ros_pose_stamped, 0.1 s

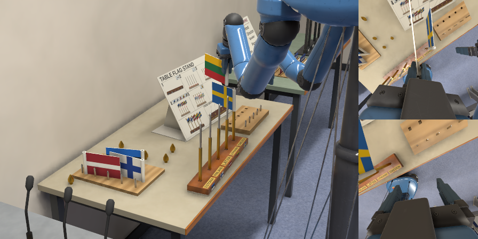R 519 -373 1033, 0 0 -100, 0 -100 0, 94. L 544 -128 1158, 23 -14 -96, -50 -87 1, 14. Base. Camera -774 1551 1865, 63 -66 -40, -73 -69 -1
right_pose: {position: {x: 0.5193, y: -0.3732, z: 1.0326}, orientation: {x: 1.000, y: 0.000, z: 0.001, w: 0.000}}
right_gripper: {position: 0.0940}
left_pose: {position: {x: 0.5438, y: -0.1278, z: 1.1579}, orientation: {x: 0.958, y: -0.253, z: 0.131, w: 0.040}}
left_gripper: {position: 0.0136}
base: {forward: 0.0000, left: 0.0000, turn_left: 0.000}

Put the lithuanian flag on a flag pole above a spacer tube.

right_pose: {position: {x: 0.5185, y: -0.3729, z: 1.0332}, orientation: {x: 1.000, y: 0.000, z: 0.001, w: 0.001}}
left_pose: {position: {x: 0.5407, y: -0.1259, z: 1.1416}, orientation: {x: 0.958, y: -0.254, z: 0.128, w: 0.037}}
left_gripper: {position: 0.0000}
base: {forward: 0.0003, left: -0.0001, turn_left: 0.000}
